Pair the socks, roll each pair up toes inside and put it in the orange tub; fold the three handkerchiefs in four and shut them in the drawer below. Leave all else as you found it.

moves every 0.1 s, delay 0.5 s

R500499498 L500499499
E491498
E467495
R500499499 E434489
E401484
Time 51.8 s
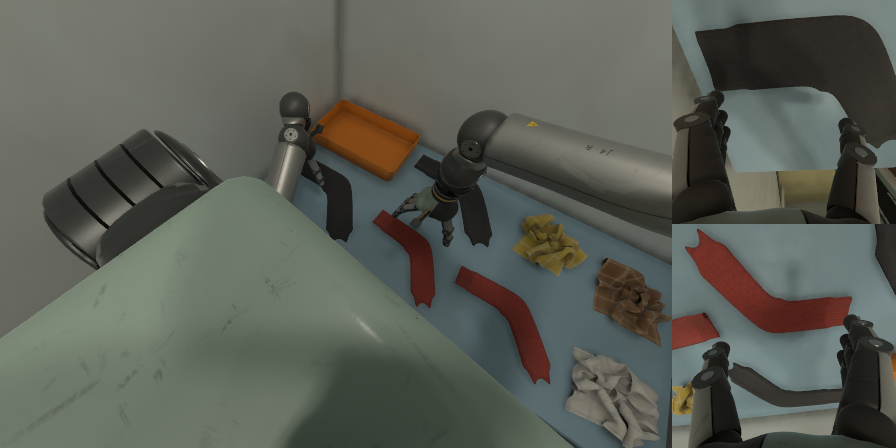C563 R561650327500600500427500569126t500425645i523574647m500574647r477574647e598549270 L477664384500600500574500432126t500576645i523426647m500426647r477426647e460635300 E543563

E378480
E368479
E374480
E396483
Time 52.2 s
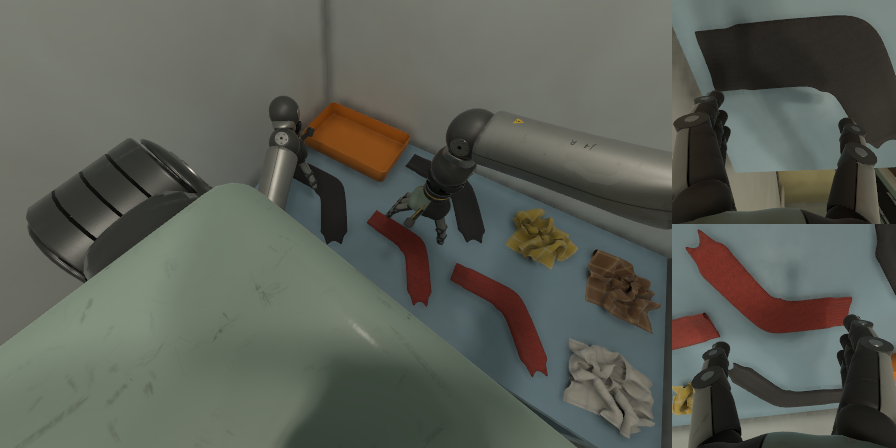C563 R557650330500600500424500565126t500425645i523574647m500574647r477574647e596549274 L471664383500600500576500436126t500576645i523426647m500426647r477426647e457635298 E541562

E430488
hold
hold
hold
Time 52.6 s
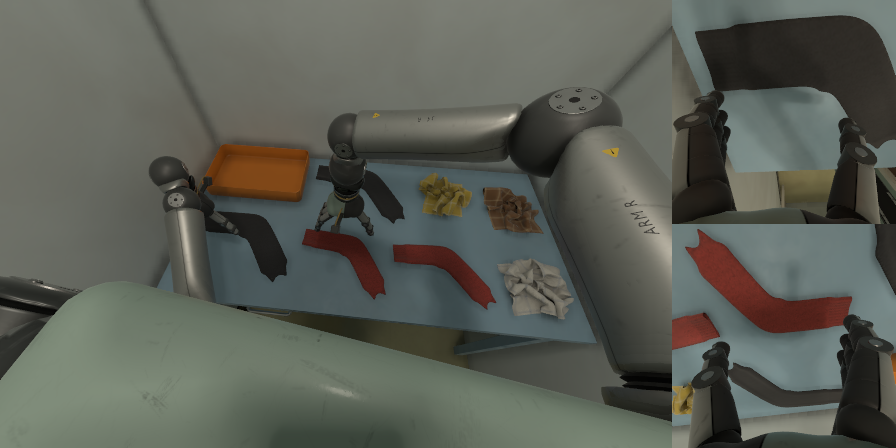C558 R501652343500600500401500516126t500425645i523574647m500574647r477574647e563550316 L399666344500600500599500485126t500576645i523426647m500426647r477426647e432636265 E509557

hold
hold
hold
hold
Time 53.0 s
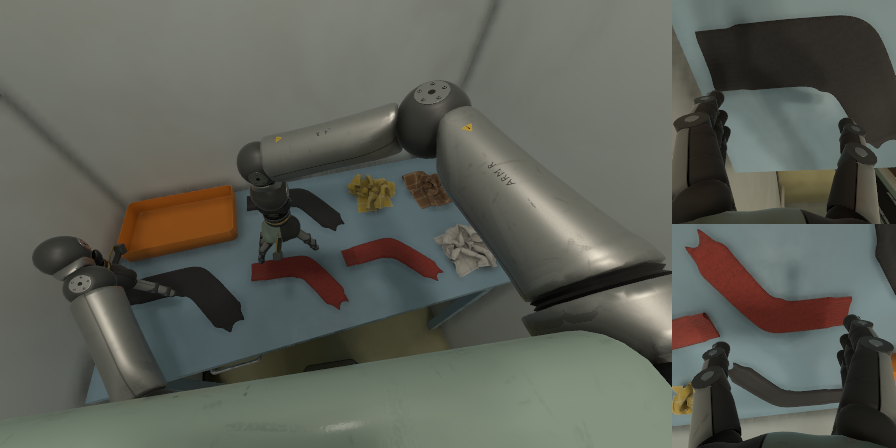C555 R468652337500600500401500486126t500425645i523574647m500574647r477574647e536551330 L371666307500600500599500515126t500576645i523426647m500426647r477426647e426637241 E492554

R501500499
Re499500500 Le501496500
Re498498499 L501500499e502492500
Re497496499 Le503489499
Re497496499 Le504487499
Re497495499 Le504485499
Re496494498 Le504483499
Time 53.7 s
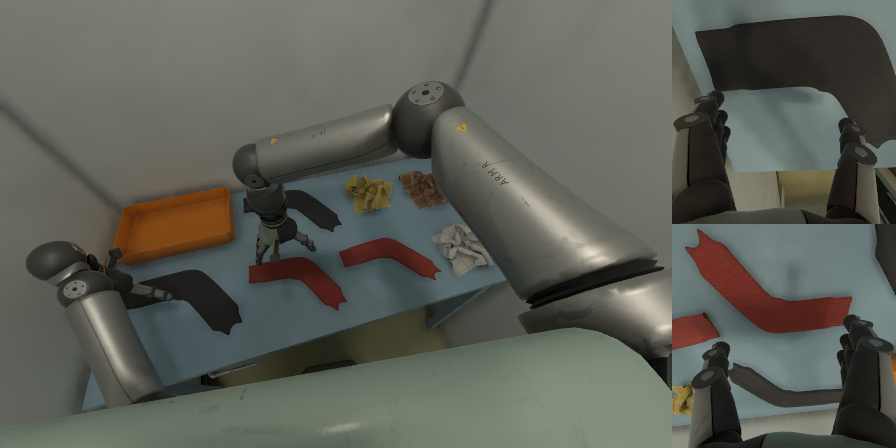C555 R467653337500600500401500485126t500425645i523574647m500574647r477574647e535552330 L370667306500600500599500516126t500576645i523426647m500426647r477426647e426637241 E491554

Re496493498 Le505481499
Re496493498 Le505480500
Re496493497 Le504481500
Re496494497 Le503482500
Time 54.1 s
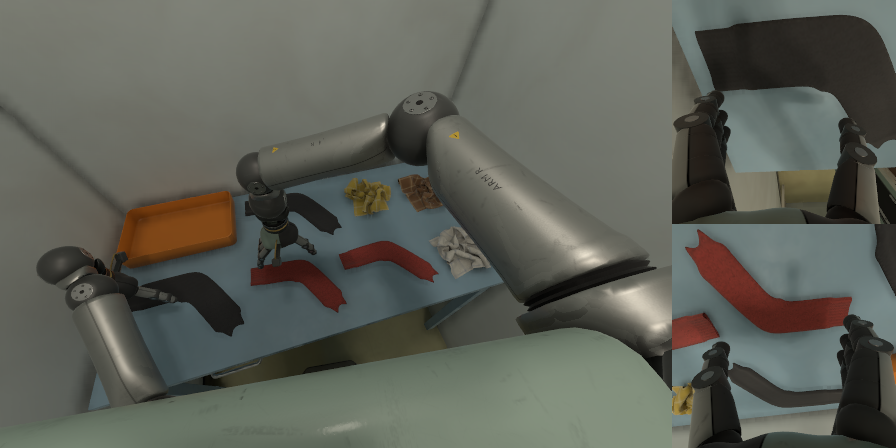C555 R467658337500600500401500485126t500425645i523574647m500574647r477574647e534555330 L370672306500600500599500516126t500576645i523426647m500426647r477426647e427639240 E491554

Re496494497 Le503484501
R501499499e497495498 L502498499e502487501
Re498496498 Le501489501
L501498499
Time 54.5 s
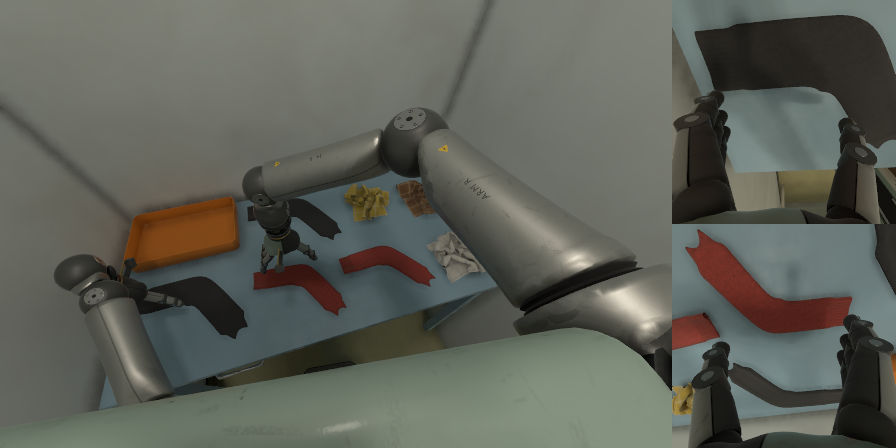C555 R467667337500600500401500485126t500425645i523574647m500574647r477574647e532561329 L370681306500600500599500516126t500576645i523426647m500426647r477426647e430639240 E491554

hold
R501498499
hold
hold
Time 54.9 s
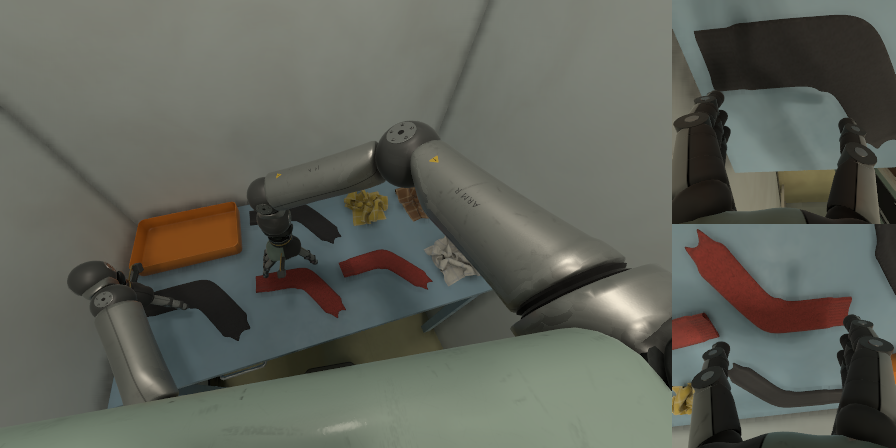C555 R467674337500600500401500485126t500425645i523574647m500574647r477574647e531565328 L370688306500600500599500516126t500576645i523426647m500426647r477426647e431639239 E491554

hold
Re502507499
Re506519498
R501499499e508525497
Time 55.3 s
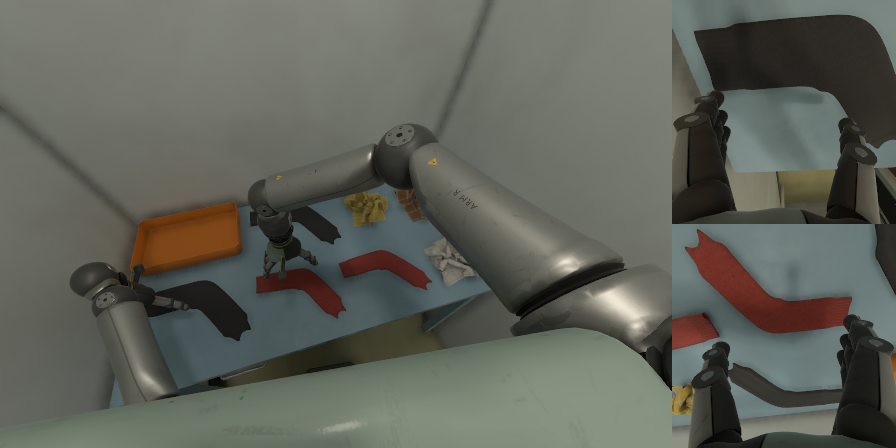C555 R467674337500600500401500485126t500425645i523574647m500574647r477574647e531565328 L370688306500600500599500516126t500576645i523426647m500426647r477426647e431638239 E491554

Re507526496
Re506526495
R500499500e505525493
Re504524492
R501499499501500501500e503523492
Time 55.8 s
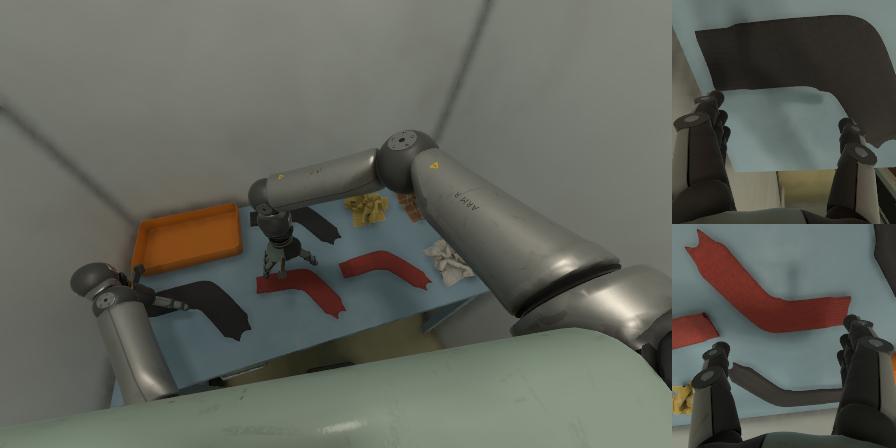C555 R467675337500600500401500485126t500425645i523574647m500574647r477574647e532569328 L370689306500600500599500516126t500576645i523426647m500426647r477426647e432639239 E491554

Re503525491
R503500499500500500500
R501499500
hold
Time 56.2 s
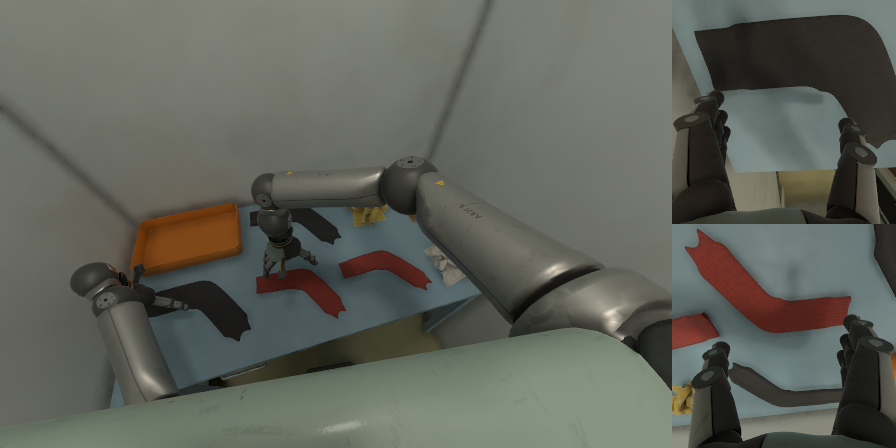C555 R467675337500600500401500485126t500425645i523574647m500574647r477574647e535580326 L370689306500600500599500516126t500576645i523426647m500426647r477426647e431639239 E491554

hold
hold
hold
R497500498500499502500e499505498
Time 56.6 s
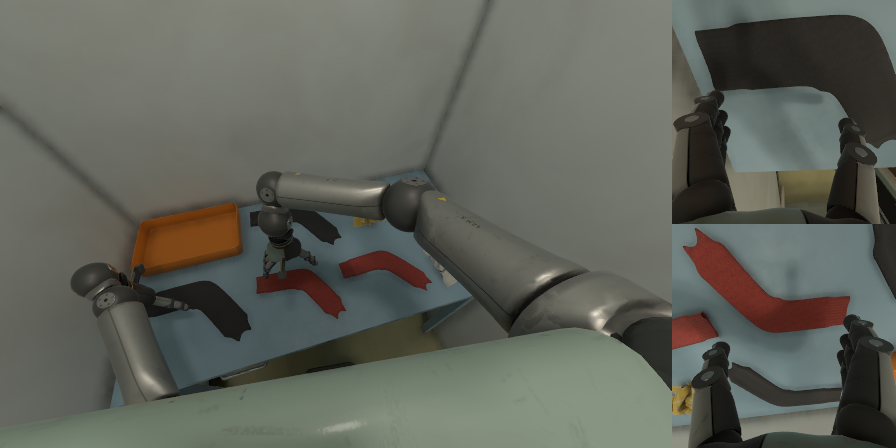C555 R467675337500600500401500485126t500425645i523574647m500574647r477574647e537588323 L370689306500600500599500516126t500576645i523426647m500426647r477426647e431639239 E491554

R489501496500498505500e501509496
R482501495501496508500e502511495
R474500494502495511500e503513494
R468499494503495514500e505518492
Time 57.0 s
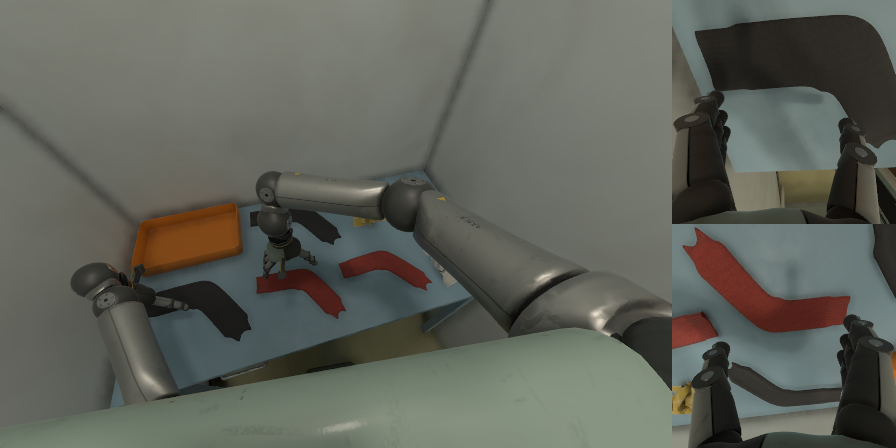C555 R467675337500600501401500485126t500425645i523574647m500574647r477574647e537588323 L370689306500600500599500516126t500576645i523426647m500426647r477426647e432639239 E491554

R464496496505495516500e507522489
R462492499506495518500e509525487
R463487504508497519500e511527485
R468483512510501519500e513530482
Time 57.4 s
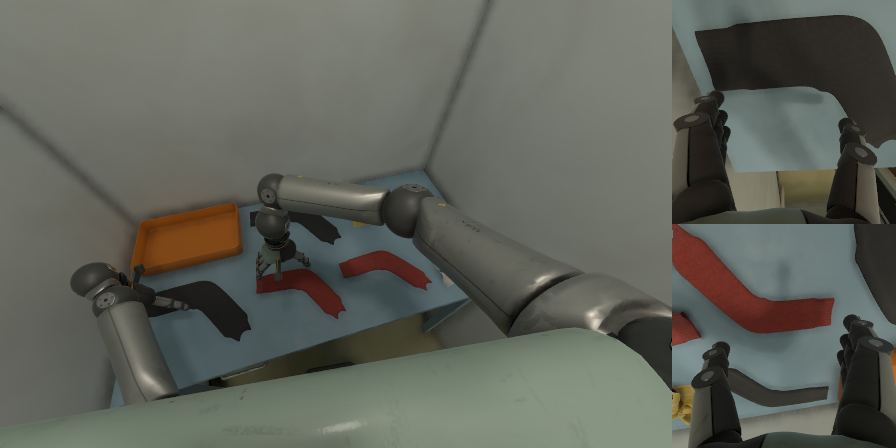C555 R461676335491600501402491481126t500425645i523574647m500574647r477574647e537591322 L370689306500600500599500516126t500576645i523426647m500426647r477426647e431639239 E491554

R477481521512504517500e514531478
R490481529513508514500e515532474
R506483537512512510500e517533471
R525488543511515505500e518533468
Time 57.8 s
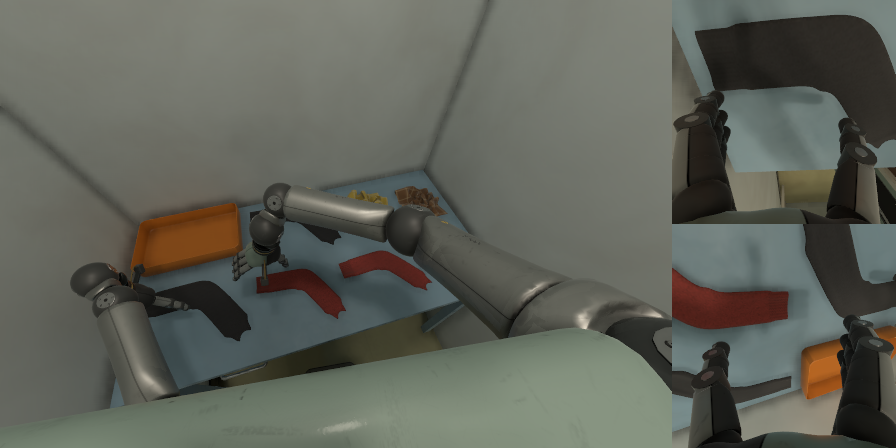C555 R446674335471595505408473473126t500425645i523574647m500574647r477574647e540600318 L370689306500600500599500516126t500576645i523426647m500426647r477426647e432639239 E491554

R545496545510518501500e520531465
R565505542507521496500e522529461
R585515536502522491500e522526459
R597520526498521488500e520522461
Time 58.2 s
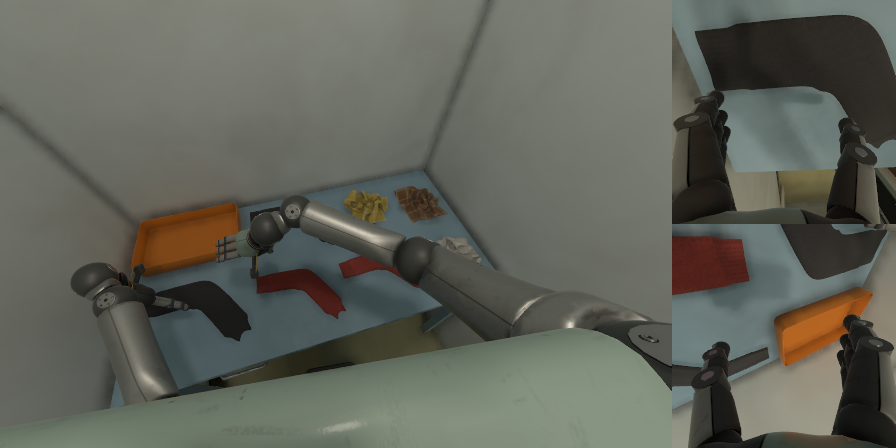C555 R435667344450584522415456472126t500425645i523574647m500574647r477574647e546613308 L370689306500600500599500516126t500576645i523426647m500426647r477426647e431639239 E491554

R606522517495520486500e520517464
R609520508491518486500e518512468
R609516499489516487500e517509473
R603513490487514489500e516507478
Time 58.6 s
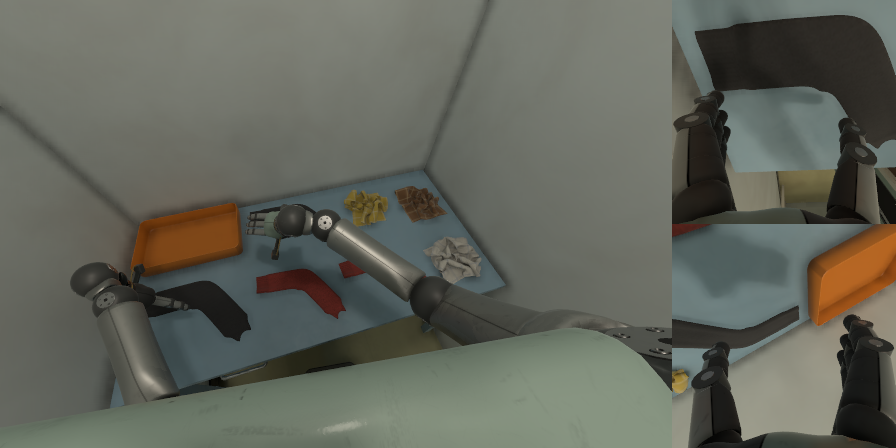C555 R458666365461580546409460493126t500425645i523574647m500574647r477574647e554627292 L370689306500600500599500516126t500576645i523426647m500426647r477426647e431639239 E491554

R597511481486512491500e515505480
R587508474486510494500e514503482
R578507468485509497500e513502483
R567506465486508499500e512501484
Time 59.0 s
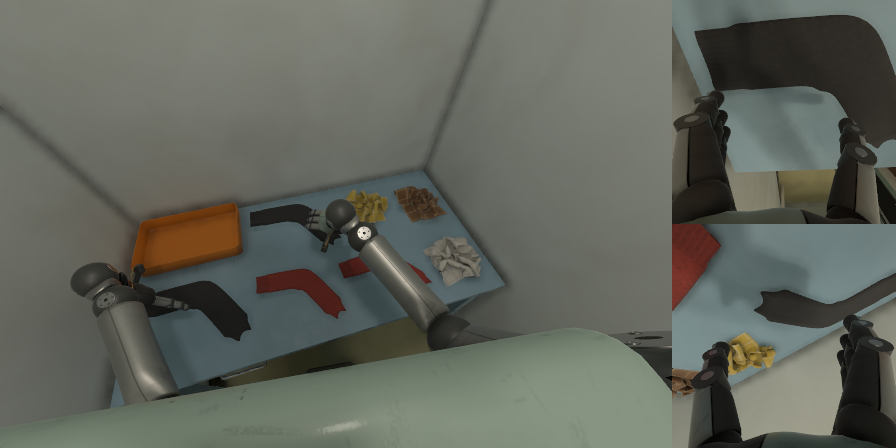C555 R498675372487588545405477519126t500425645i523574647m500574647r477574647e561635275 L370689306500600500599500516126t500576645i523426647m500426647r477426647e431638240 E491554

R556504466488506501500e512501486
R547502468491505502500e511500488
R538500470492505503500e510500489
R530499475494504503500e509500491
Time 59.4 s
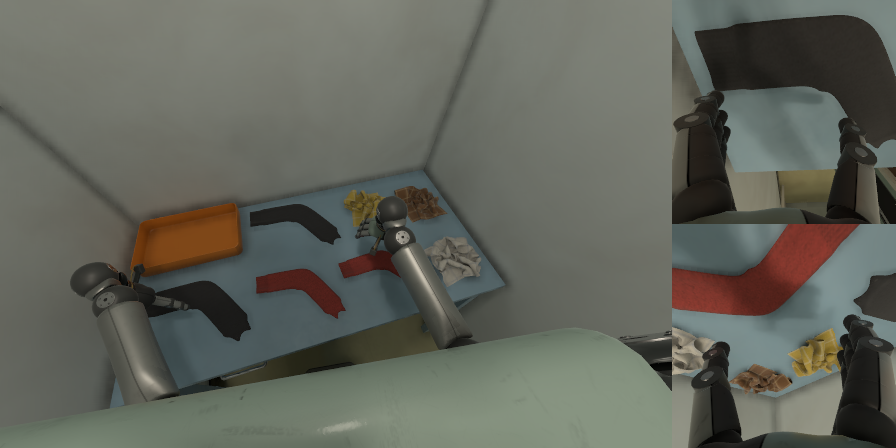C555 R545681362505597523408496540126t500425645i523574647m500574647r477574647e567638264 L370689306500600500599500516126t500576645i523426647m500426647r477426647e431639240 E491554

R522499481495503502500
R515499486497502501500
R509499492498501501500
hold
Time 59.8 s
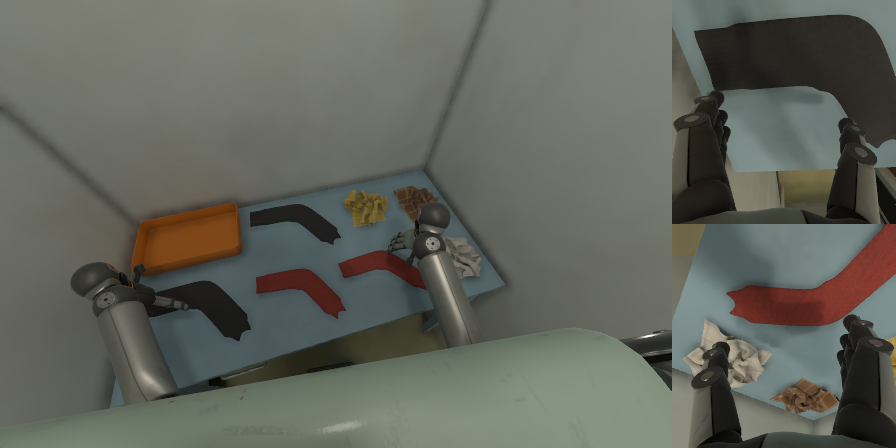C555 R567682347504600507412500548126t500425645i523574647m500574647r477574647e571639257 L370689306500600500599500516126t500576645i523426647m500426647r477426647e431639240 E491554

hold
R500500499t500501500i500499500m500499500r500499500 L509498502t500498500i500502500m500502500r500502500
Rt500505500i500495500m500495500r500495500 L519496506t500495500i500505500m500505500r500505500
R501501499t500508500i500492500m500492500r500492500 L528494509500499500500t500492500i500508500m500508500r500508500
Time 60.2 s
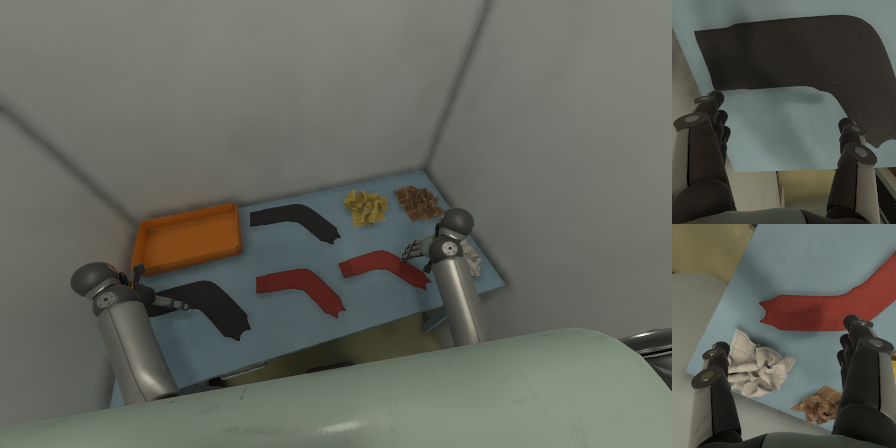C555 R576682339500600501414500552126t500425645i523574647m500574647r477574647e573639253 L370689306500600500599500516126t500576645i523426647m500426647r477426647e431638240 E491554

R501502499t500510500i500490500m500490500r500490500 L535493512t500490500i500510500m500510500r500510500
R501503499t500510500i500490500m500490500r500490500 L541494514500499500500t500490500i500510500m500510500r500510500
R500503499t500508500i500490500m500490500r500490500 L544495516500499500500t500491500i500511500m500511500r500511500
R500503499t500507499i500489499m500489499r500489499 L544495516500499500500t500493500i500511500m500511500r500511500
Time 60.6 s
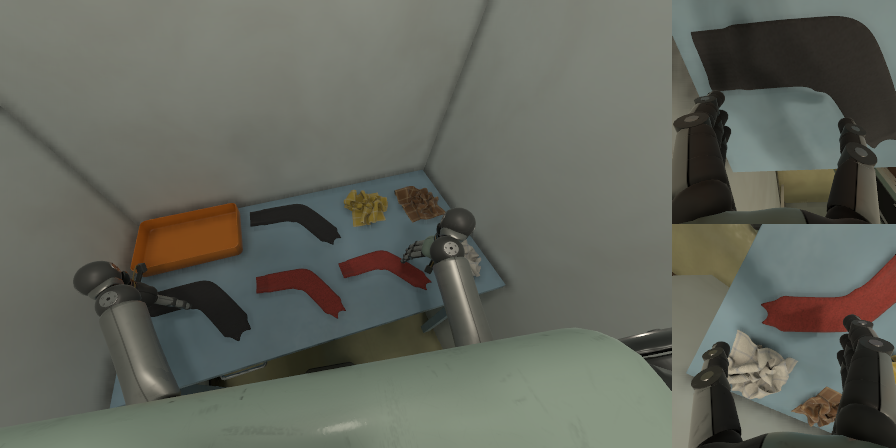C555 R576682339500600500414500552126t500425645i523573647m500573647r477573647e573639253 L373688307500600500599500516126t500575645i523427647m500427647r477427647e431639239 E491554

R500502499t500506499i500489499m500489499r500489499 L544495514500498500500t500494500i500511500m500511500r500511500
R500502498t500506500i500489500m500489500r500489500 L545495514t500494500i500511500m500511500r500511500
R500503498t500507499i500489500m500489500r500489500 L545496515t500493500i500511500m500511500r500511500
R500503499t500508499i500489500m500489500r500489500 L544496515501499499500t500492499i500511500m500511500r500511500
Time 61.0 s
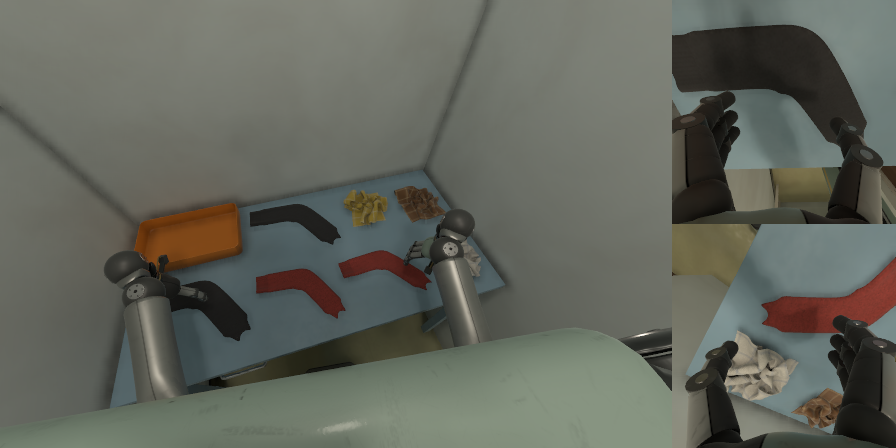C555 R576683339500600500414500552107t500436646i523561647m500561647r477561647e573639252 L389686313500600500598500517107t500564645i523439647m500439647r477439647e434639236 E491554

R500502500t500509500i500488500m500488500r500488500 L545497514t500491499i500512500m500512500r500512500
R500502499t500510500i500488500m500488500r500488500 L544498513500499499500t500490500i500512500m500512500r500512500
R500503499t500510500i500489500m500489500r500489500 L544499513500498500500t500490500i500511500m500511500r500511500
R500503499500500499500t500510500i500495500m500495500r500495500 L545499513t500490500i500505500m500505500r500505500
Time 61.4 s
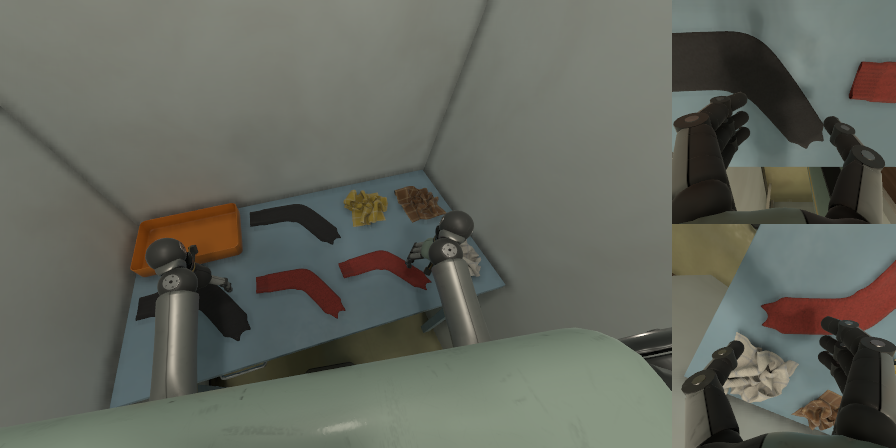C555 R576685339500600500414500552087t500443645i523548646m500548646r477548646e572639252 L408684320499600500598501520087t500557646i523452647m500452647r477452647e435639235 E491554

R500502499t500510500i500496500m500496500r500496500 L545499513500499499500t500490500i500504500m500504500r500504500
R500502499t500511500 L545500512500499499500t500490500
R500502499t500501500i500499500m500499500r500499500 L546500512500498499500t500497500i500501500m500501500r500501500
R500502499t500507499i500495499m500495499r500495499 L544501512t500493499i500505499m500505499r500505499
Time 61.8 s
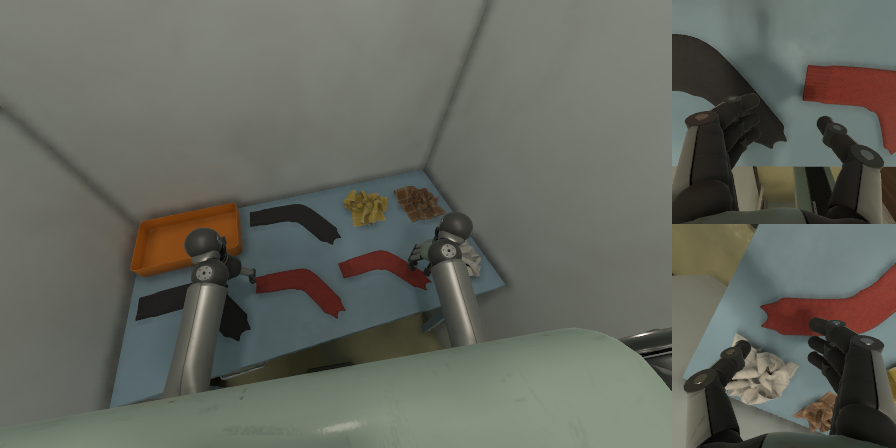C555 R576686339500600500414500552068t500451645i523536646m500536646r477536646e571639252 L425683326500600500598500521067t500549645i523464647m500464647r477464647e435639237 E491554

R500502499t500501500i500499500m500499500r500499500 L545502512t500498500i500501500m500501500r500501500
R500502499t500505500 L545503511501499500500t500495500
R499502499t500503500i500499500m500499500r500499500 L545503511501498500500t500494499i500501500m500501500r500501500
R499502499t500511498i500495499m500495499r500495499 L545504511500498499500t500497500i500499500m500499500r500499500
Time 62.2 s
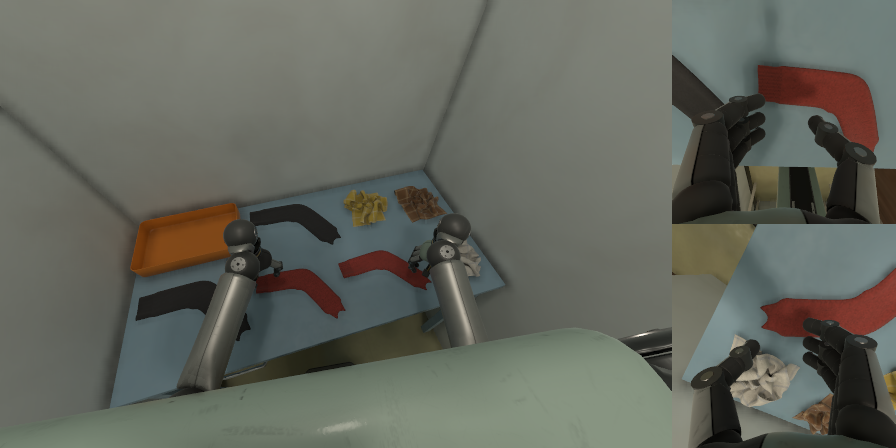C555 R576688339501600500414501552049t500463645i523530646m500530646r477530646e571639252 L448684332499600500597501523049t500537645i523470647m500470647r477470647e437639243 E491554

R500502499t500502500i500501500m500501500r500501500 L545505511500498499500
R500502499 L542505510
R499502499t500498501 L527503506
L509500501
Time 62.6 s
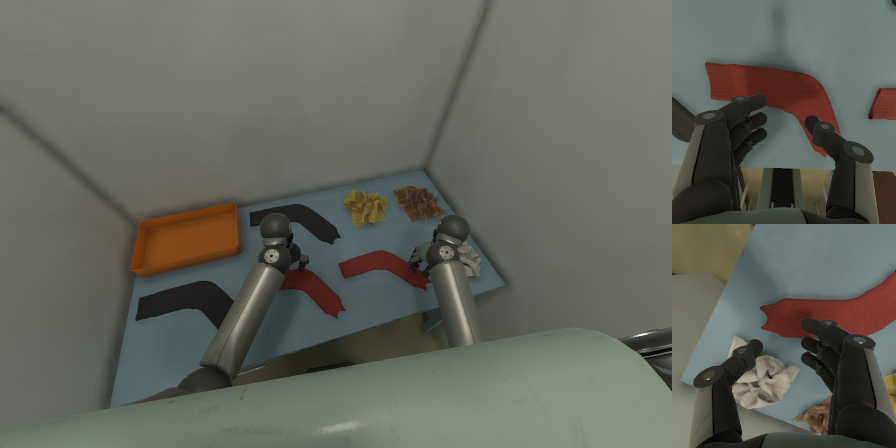C555 R576689339501600500414501552044t500466645i523528646m500528646r477528646e570639251 L468685338499600500597501525043t500533645i523472647m500472647r477472647e443637251 E491554

hold
hold
hold
hold
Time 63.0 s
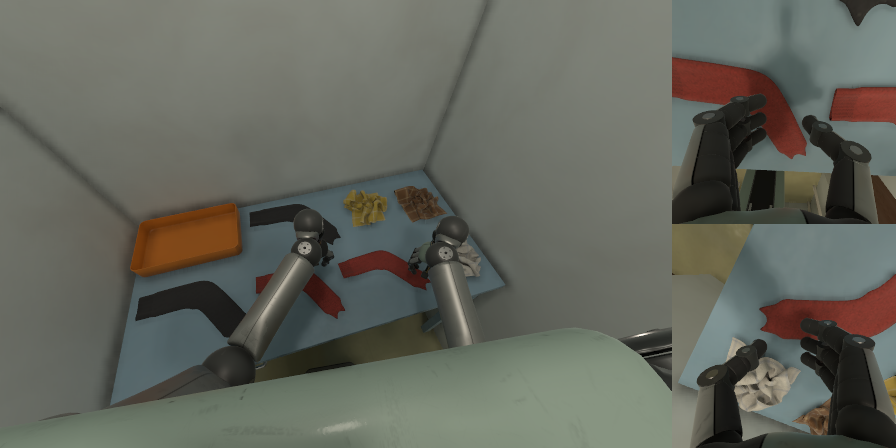C555 R576690339501600500414501552039t500471644i523527646m500527646r477527646e569640251 L485687343499600500596501528041t500531645i523472647m500472647r477472647e452634260 E491554

hold
L499499498
R499498498
hold
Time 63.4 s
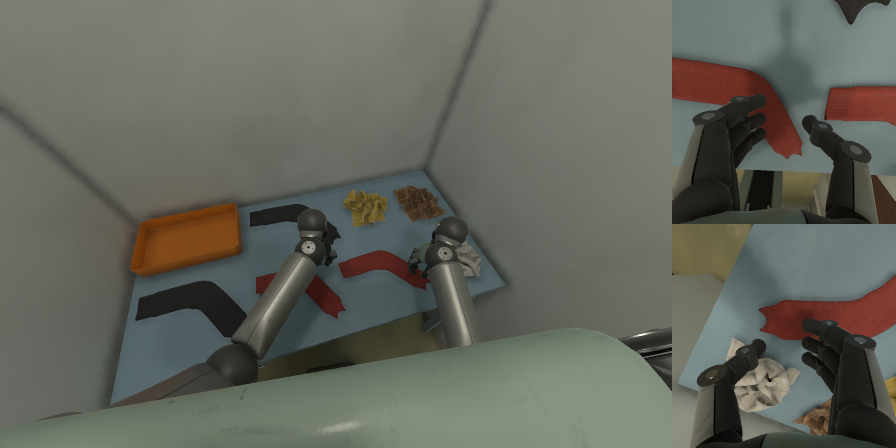C555 R576690339501600500414501552041t500469645i523529646m500529646r477529646e569640251 L487687343500600500596500528042t500531645i523472647m500472647r477472647e454634261 E491554

hold
hold
R499499499
R497499499 B500498500
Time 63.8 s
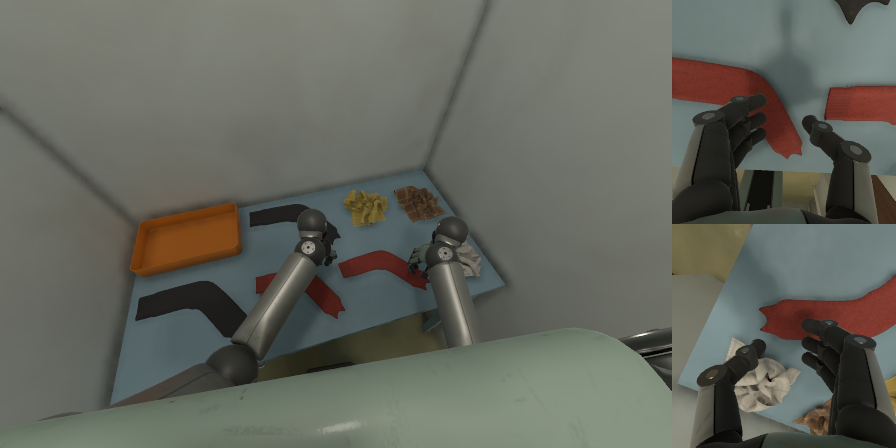C555 R576691339501600500414501552041t500469645i523529646m500529646r477529646e569640251 L487687343500600500596500528042t500531645i523472647m500472647r477472647e454634260 E491554

R496499498 B500496500
R495499498 B501495500
R494499498 B501493500
R491499497 L500499499 B501491500
R490499497 B500490500
R488499496 B501489500
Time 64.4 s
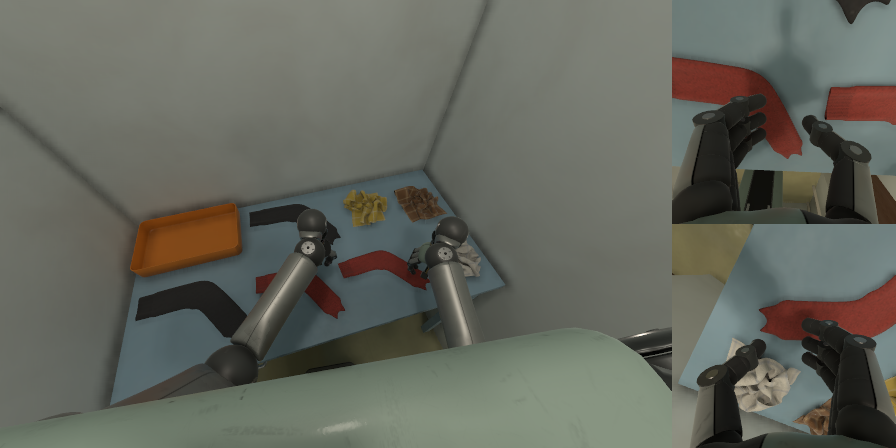C555 R576690338501600500414501552041t500469645i523529646m500529646r477529646e569640251 L487687343500600500596500528042t500531645i523472647m500472647r477472647e454634260 E491554

R487499496 B501487500
R486499496 B501486500
R486499496 B501486500
R485499495 B501485500
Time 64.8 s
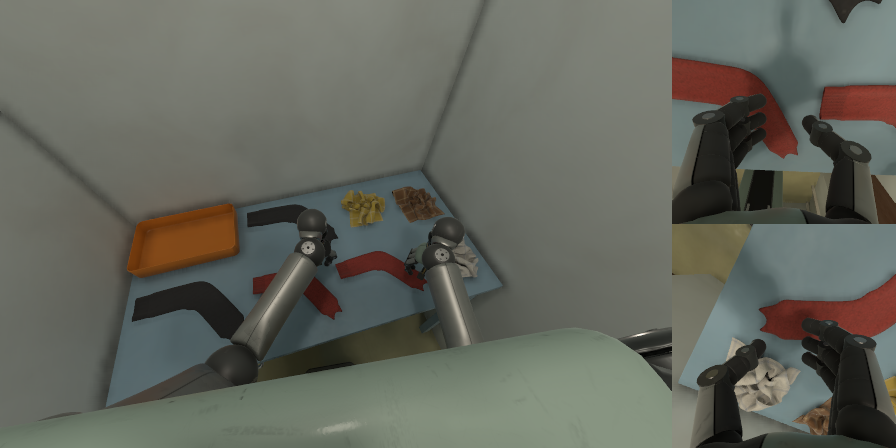C555 R573690338501600500414501552041t500469645i523529646m500529646r477529646e570640250 L487687343500600500596500528042t500531645i523471647m500472647r477472647e454634260 E491554

R484499495 B501485500
R484500495e501500501 B501484500
R483499495e501500501 B502484500
R484499496e500500501 B502484500
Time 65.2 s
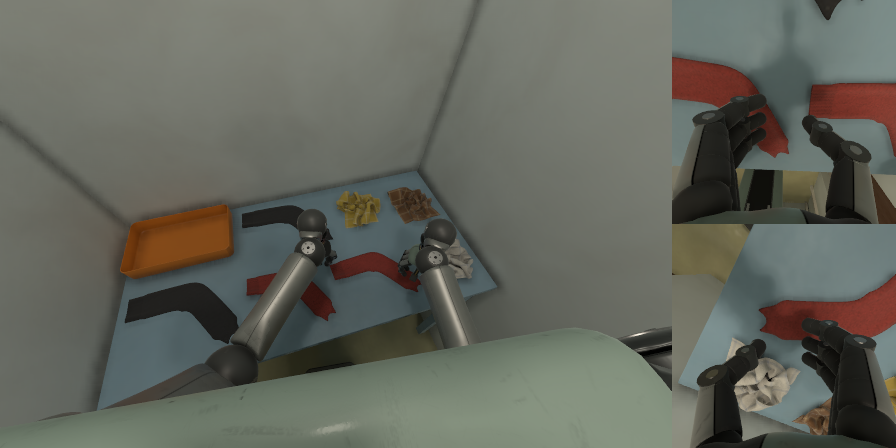C555 R568690337501600500414501552041t500469645i523529646m500529646r477529646e571640249 L487687343500600500596500528042t500531645i523472647m500472647r477472647e455634261 E491554

R485499496e500500501 B501485499
R485499496e500500501 L499499499 B501485499
R485499495e500500501 B501485500
R486499495e500500501 B501486500
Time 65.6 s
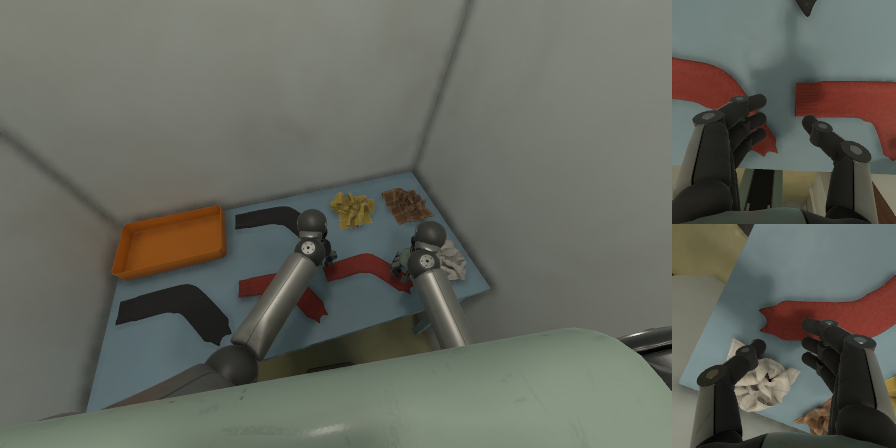C555 R561690335501600500414501552041t500469645i523529646m500529646r477529646e571639248 L487687343500600500596500528042t500531645i523472647m500472647r477472647e454634260 E491554

R487499496e499500502 B501488500
R489499497500500501500e499500502 B501489500
R489499497 B501490500
R491499497 B501492500
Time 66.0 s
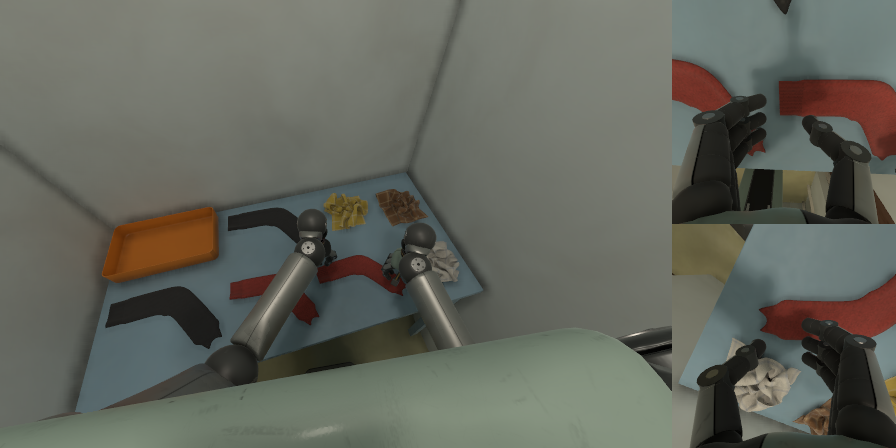C555 R554690333501600500414501552041t500469645i523529646m500529646r477529646e571639248 L487687343500600500596500528042t500531645i523472647m500472647r477472647e454634260 E491554

R493499497 B500494500
R494499498 B500495500
hold
R498499499 B500499500
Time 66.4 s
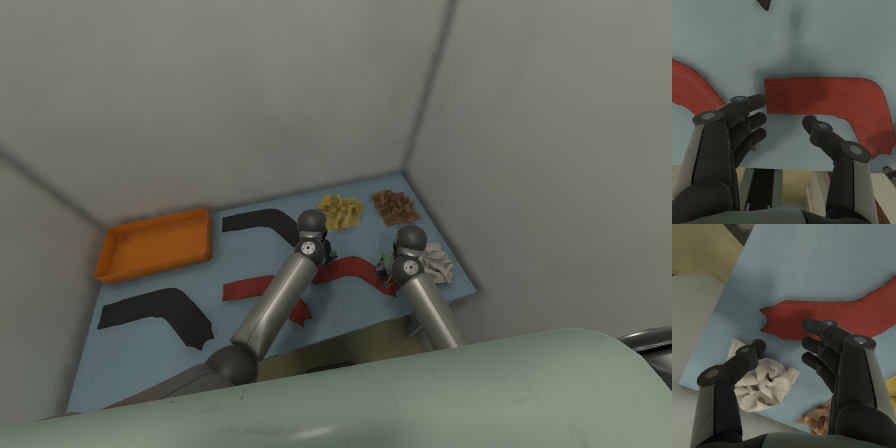C555 R549690332501600500414501552041t500469645i523529646m500529646r477529646e571639248 L487687343500600500596500528042t500531645i523472647m500472647r477472647e453634260 E491554

hold
hold
hold
hold
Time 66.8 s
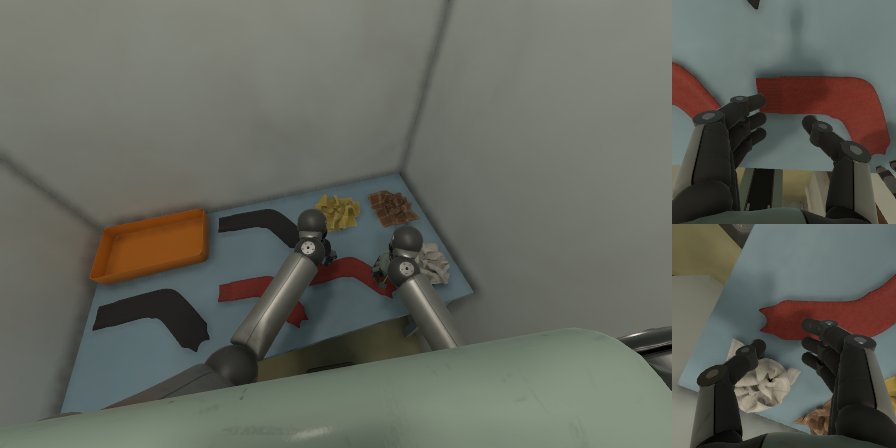C555 R546690331500600500414500552041t500469645i523529646m500529646r477529646e571639248 L487687343500600500596500528042t500531645i523472647m500472647r477472647e453634260 E491554

hold
hold
hold
hold
